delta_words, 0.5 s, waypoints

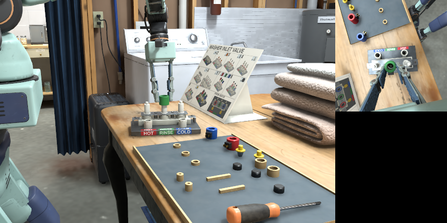R -16 236 1127, 7 97 -24, -96 0 -27, 34. Camera 1112, 0 25 97, 100 0 0

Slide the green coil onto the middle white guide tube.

R down 13 close 4
